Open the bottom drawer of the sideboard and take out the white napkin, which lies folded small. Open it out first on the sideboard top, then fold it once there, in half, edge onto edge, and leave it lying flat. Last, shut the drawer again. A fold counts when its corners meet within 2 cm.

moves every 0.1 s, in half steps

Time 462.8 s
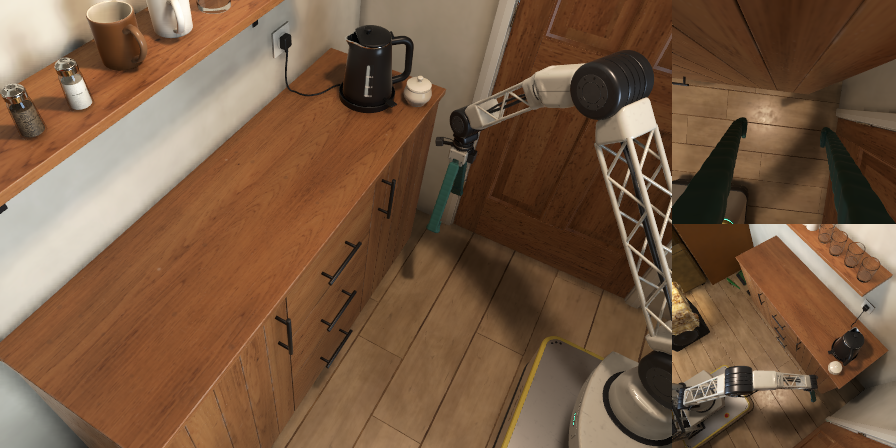C549 R608872584500600500551500586190e654676504

hold
hold
Re498498504
R500502500e496494508
Re494490509
Re493488512
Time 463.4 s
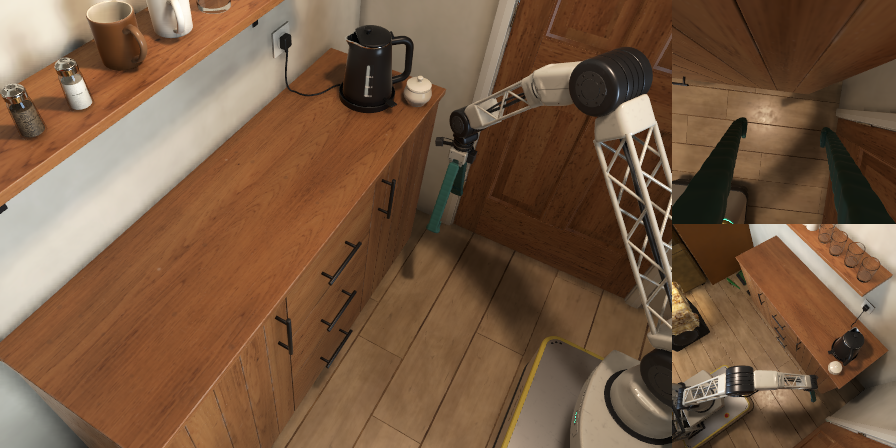C549 R608872584500600500551500586190e653675505

Re492486513
Re491482516
Re490482517
Re490482517
Re490482517
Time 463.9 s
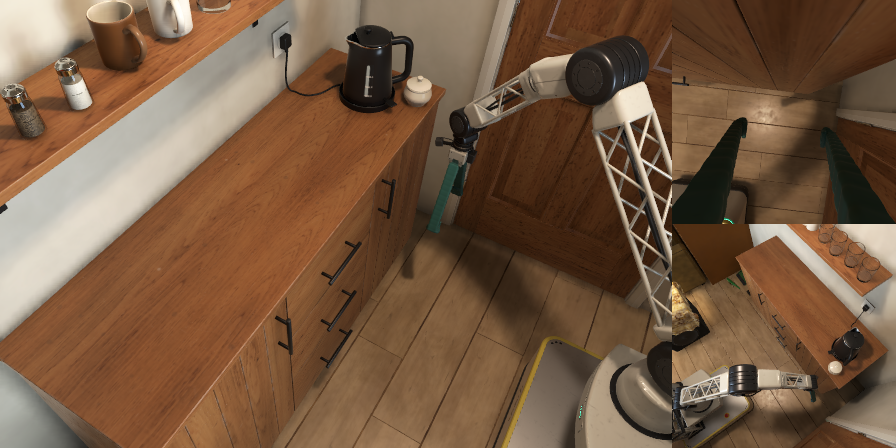C549 R608872583500600500551500586190e651671510

Re490480517
Re490480517
Re490482517
Re490482517
Re490482517
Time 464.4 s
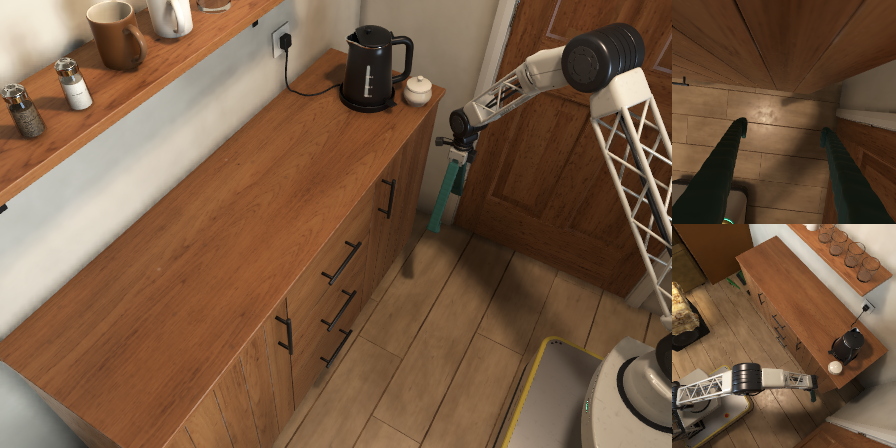C549 R608872584500600500551500586190e648666514

Re491484516
R500498500e493488512
Re496490508
hold
Re498494501
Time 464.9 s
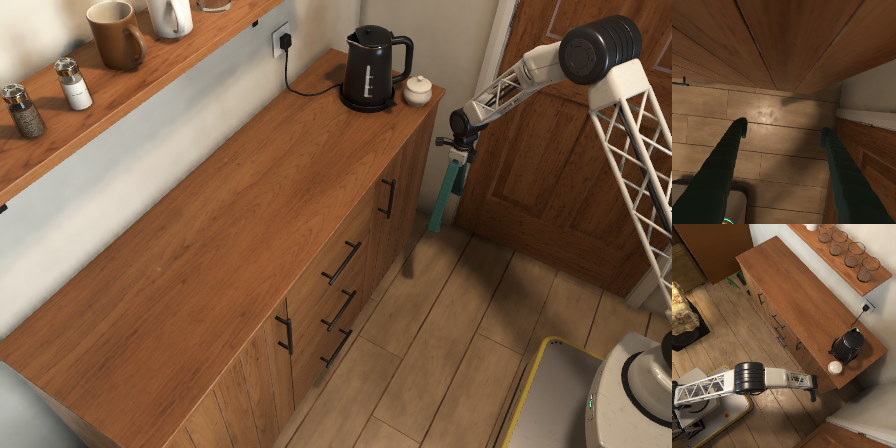C549 R608872584500600500551500586190e646663517

hold
hold
hold
R493498486501496502460
R480500467503488501460
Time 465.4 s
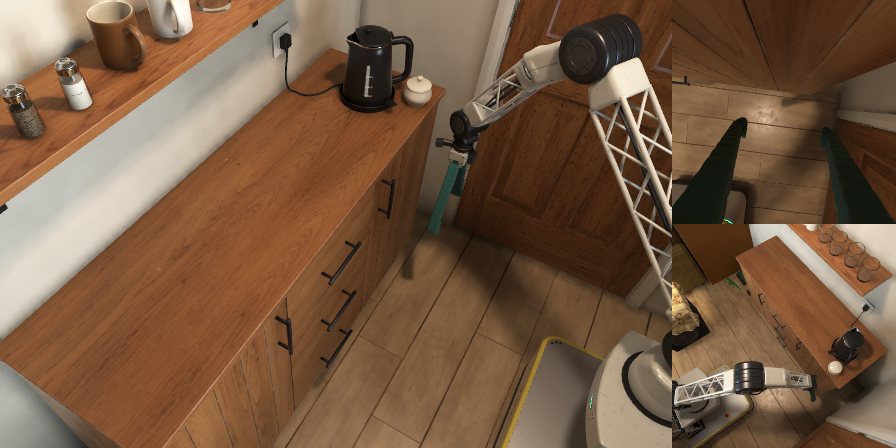C549 R607872582499600501549500587190e646663517

R467504445504480502460
R459506429504474502460
R453506416505470504460
R448506409505468504460
R448506409505466504460
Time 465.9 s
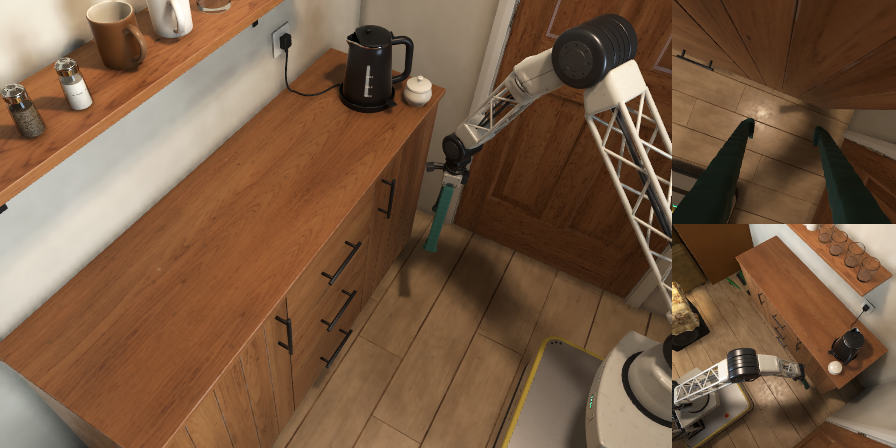C549 R594874561497600506525495597150e637657506

R448506409505466504460
R448506409504466502460
R447508408504466502460
R447508411503466505460
R448508409503466505460
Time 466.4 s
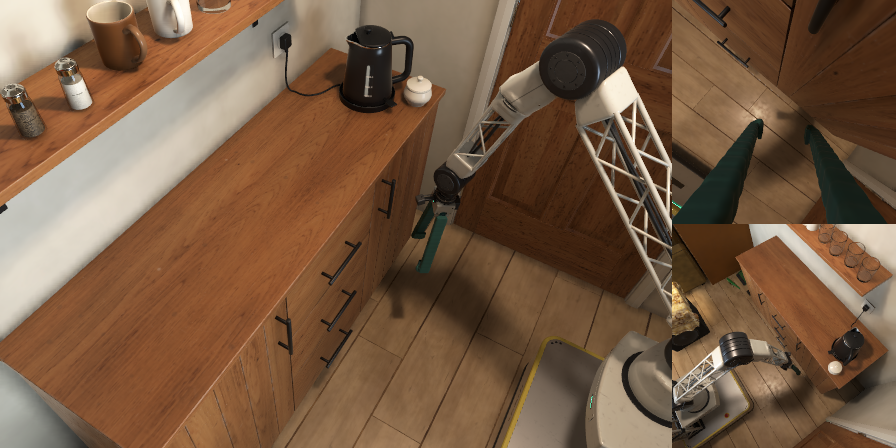C549 R580876537492599510493489599105e626653491

R448508409503466505460
R447508408505464504460
R448506409505464504460
R447506408505464504460
R447506408505466504460
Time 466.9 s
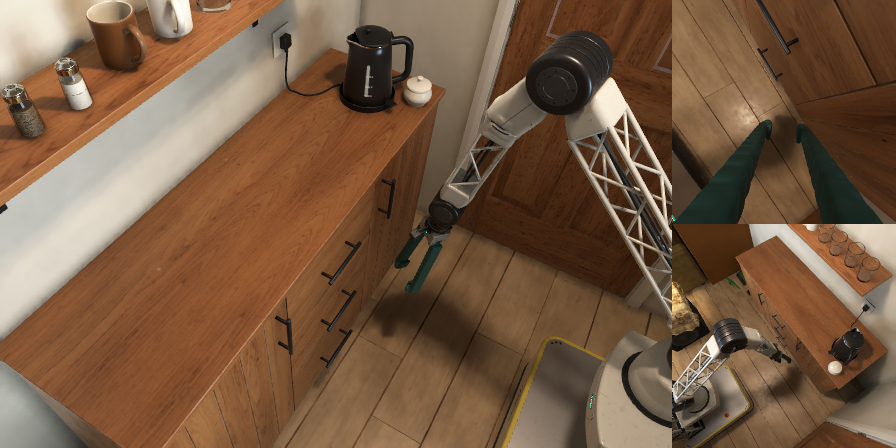C549 R568878515486598512465484592065e615652478

R444506407505466504460
R445508404507466503467
R444510403507464503500
R445514404507464503500
R441520410508464504500
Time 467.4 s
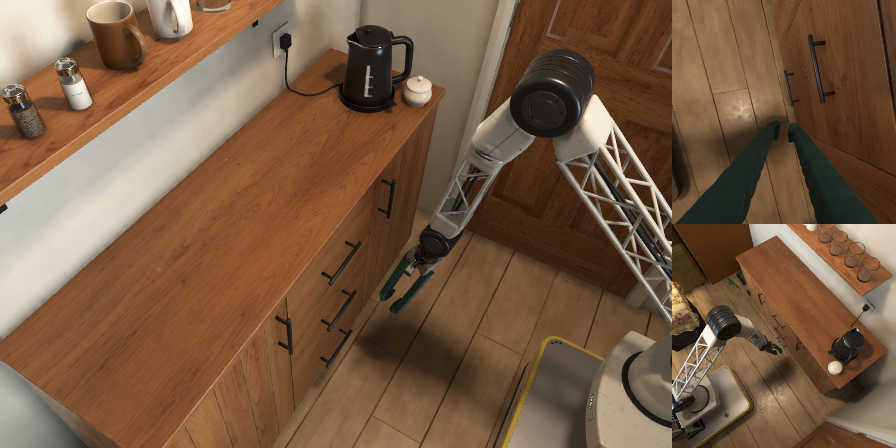C549 R552881489479597513436476573023e603653462

R437530417506466505500
R433538427505468504500
R431550441503472505500
R431562455503476505500
R433574473503482505500
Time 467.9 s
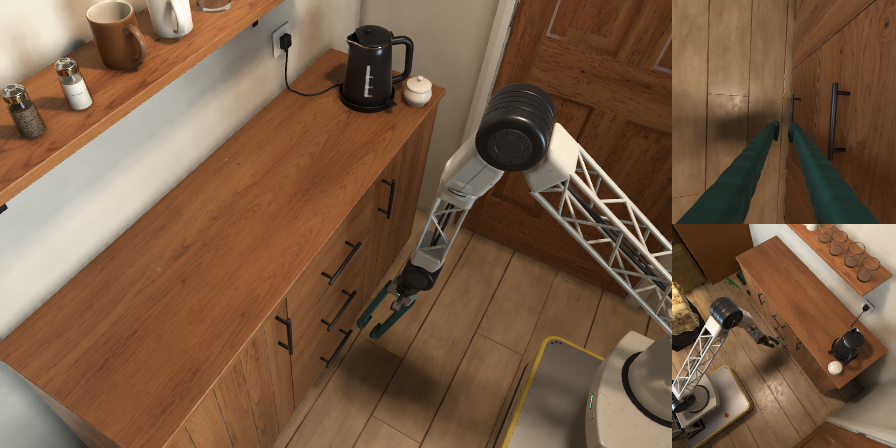C549 R535894473474596512420471553023e587665451

R436580488502486503500
R445582501501492504500
R452576511501496504500
R463558513
R475540512499498503500
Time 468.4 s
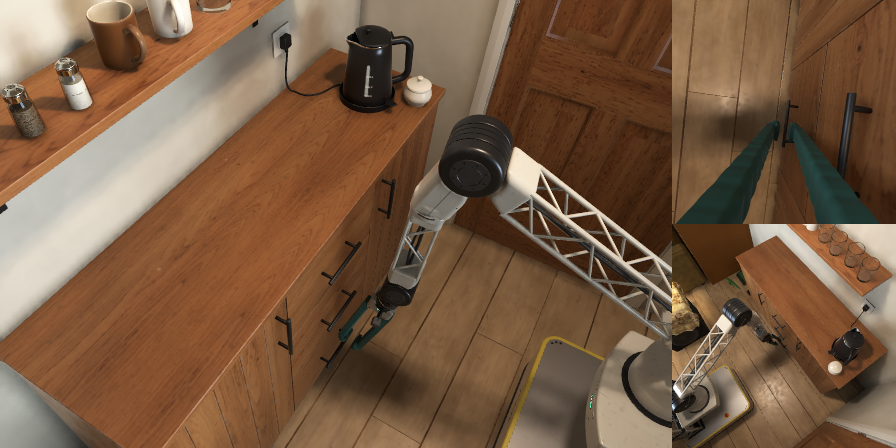C549 R522913473472595511418470548023e573685453

R488518508
hold
hold
hold
R496514501
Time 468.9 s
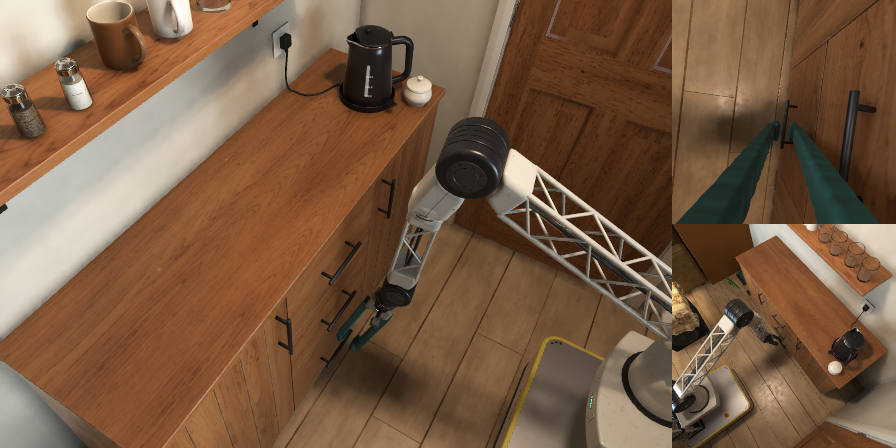C549 R521914474471595511418469548023e572687454

R491528501
R488542501
R485548503
R482554502
R485550503
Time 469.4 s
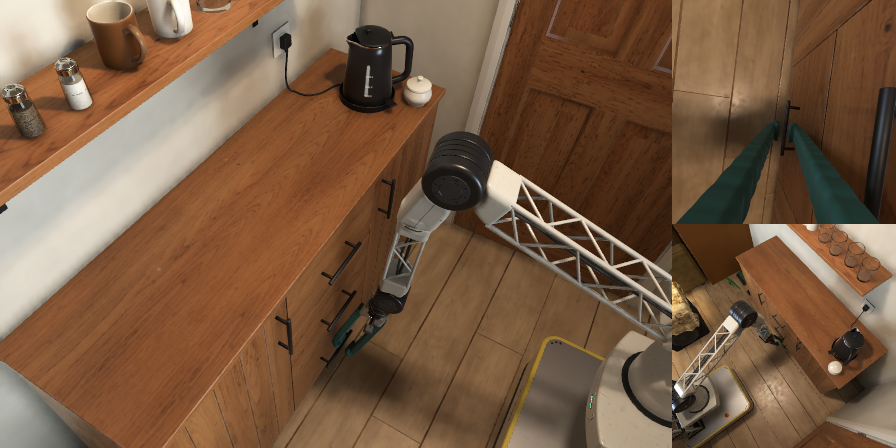C549 R517927475472595511417470548023e567698455

R488540503
R491532504
R492526503
R492522503
R496512501
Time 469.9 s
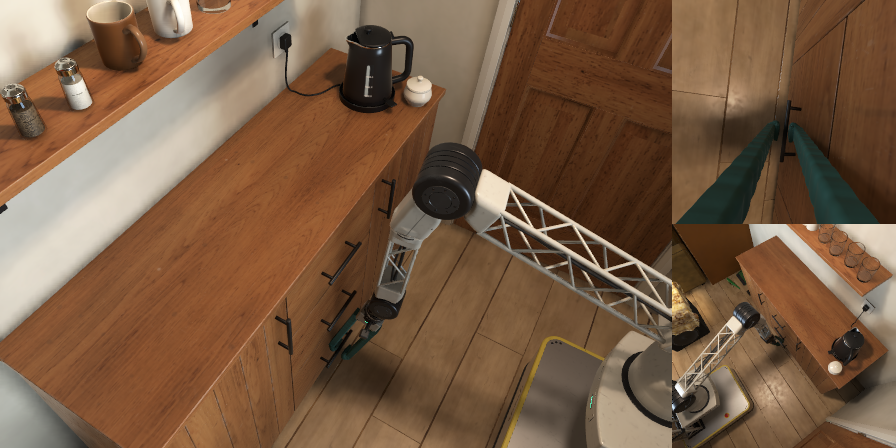C549 R514934475471595511418470548023e563706457

hold
hold
hold
R500500500500500500477
hold
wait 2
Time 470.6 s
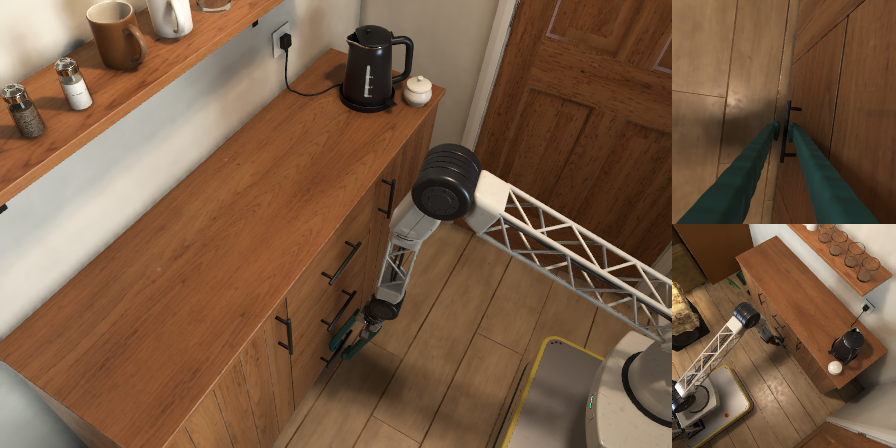C549 R514934475471595511418469548020e563707456

hold
hold
hold
R508502497
R509502496
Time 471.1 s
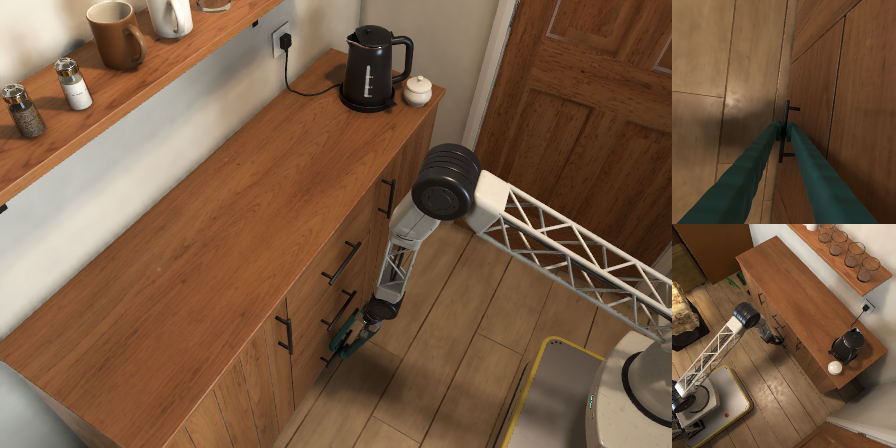C549 R513934476471595511418469548011e563707457

R516502492
R529502485499500498500
R545502474
R558502468498500497500
R572502461498500494500
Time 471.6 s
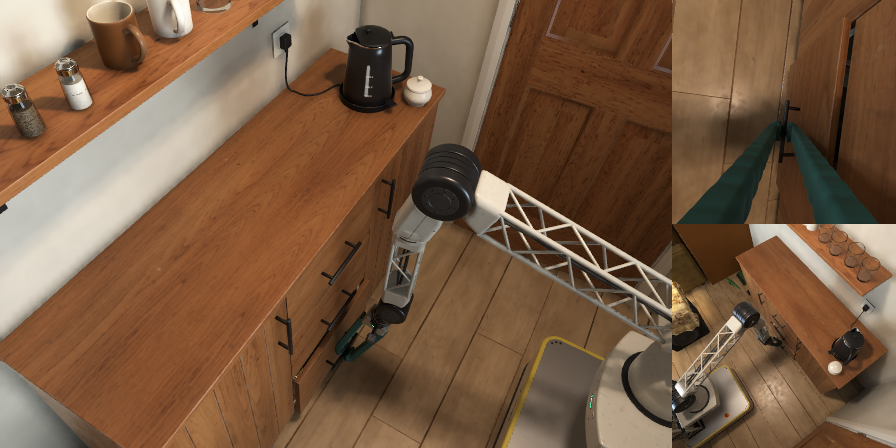C549 R520934472470595512418468548011e563706455

R582502454497500492500
R591502448
R592502447496502493500
R592502447496502491500
R593502449495500489500
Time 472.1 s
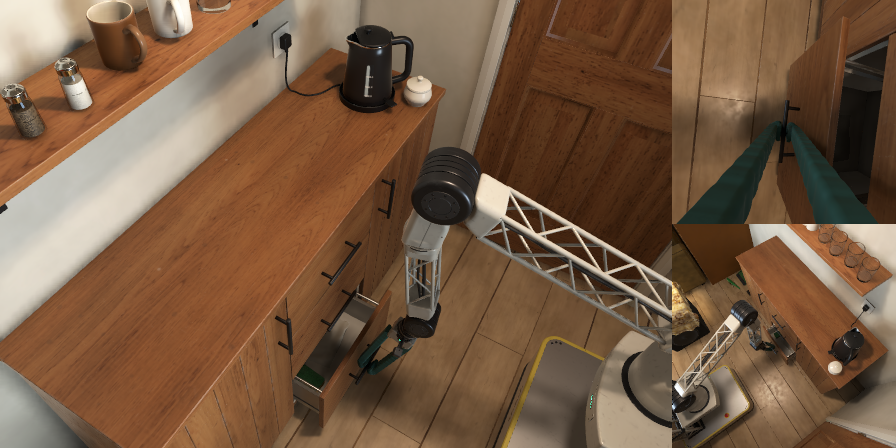C549 R540934460472595511418470549011e562705451

R595502448
R595502448496502493500
R595502448
R595502448494500492500
R593502449494500492500
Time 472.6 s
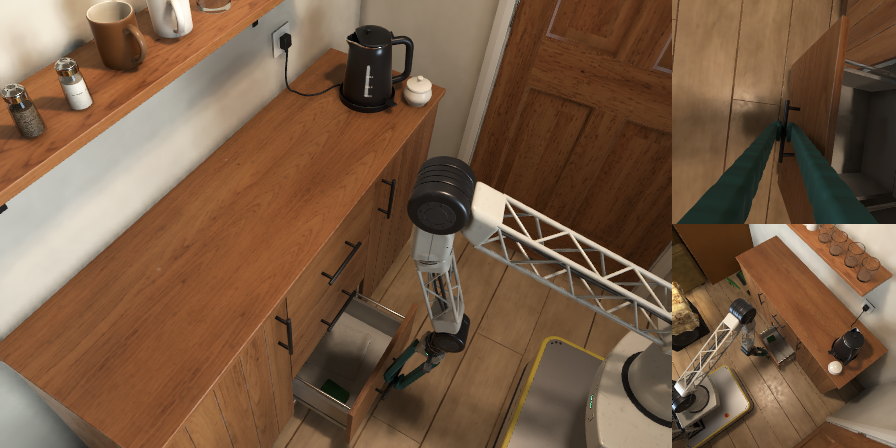C549 R562934447474596509417473549011e559708447

R587502453
R578502459497502492500
R567502464496502491500
R551502472
R538502481
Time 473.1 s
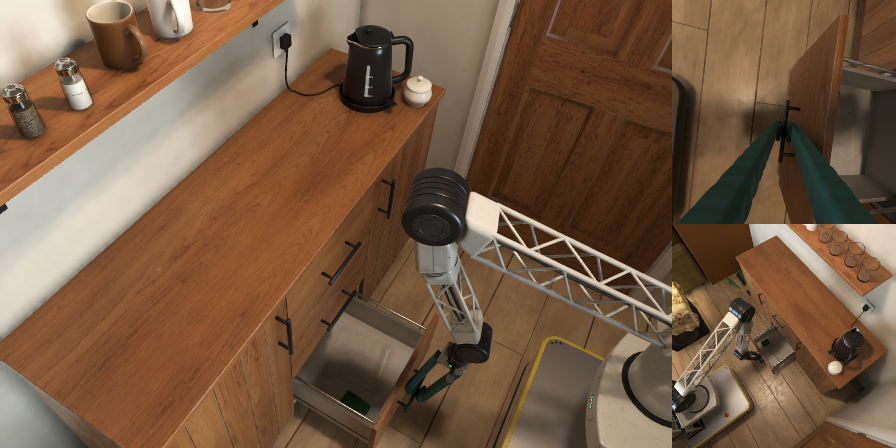C549 R578934438477597508416476549011e556712443

R525502488
hold
hold
R500500500500500500500
hold
hold
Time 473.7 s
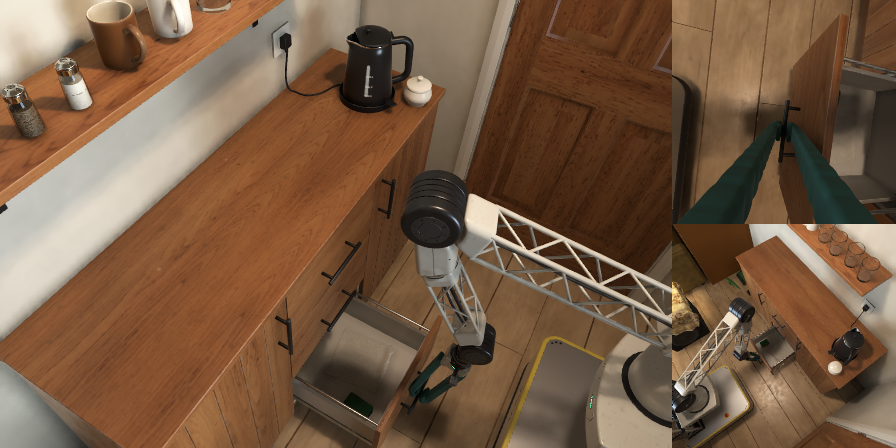C549 R580934437478597508416477549011e556713442

hold
hold
hold
hold
hold
R500500500500500500511
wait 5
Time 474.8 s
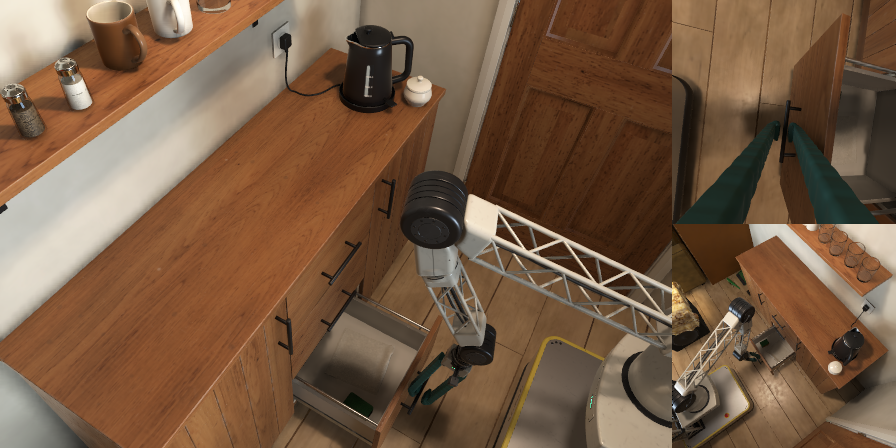C549 R580934436478597507416477549021e556713442

hold
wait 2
R500490500499500498500
R508476497
R512458497499500498500
R513444494
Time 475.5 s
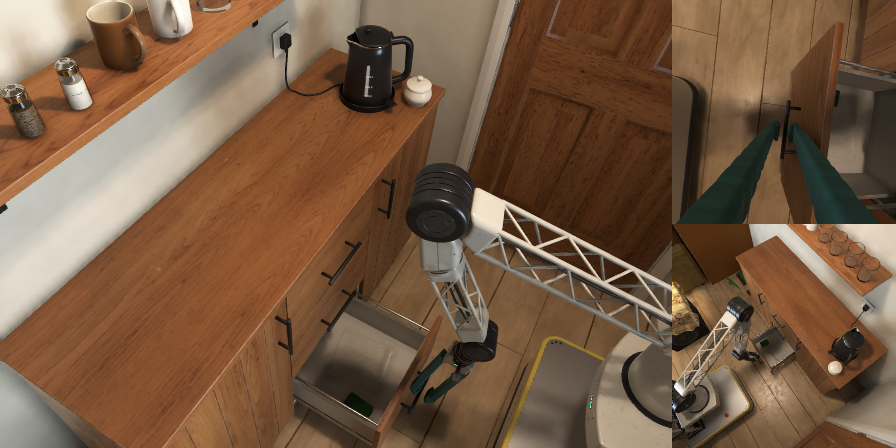C549 R582928436479598507416478550022e558707442

R511428495498502497500
R507416496494506492500
R504408499494508487500
R503406501494508487500
R503410498495508489500
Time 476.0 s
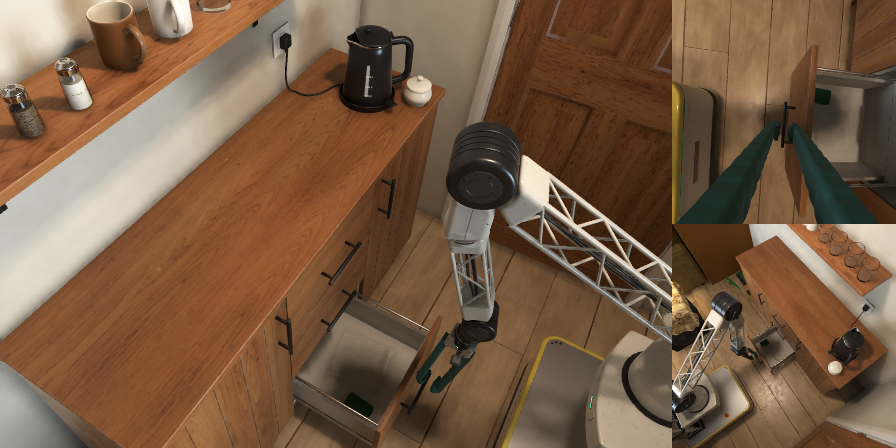C549 R584905435486599504418486555022e573678438

R503416498495508489500
R502436499496504491500
R500468500498502494500
hold
R500500500
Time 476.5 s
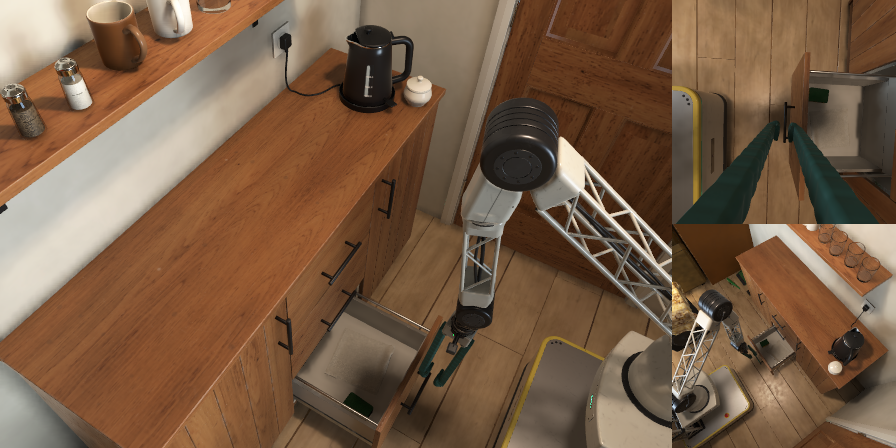C549 R584894435492600502419492558022e584661435

hold
R498500501500500500540
R495500503500506500540
R490500507498512501540
R480498513498522504540
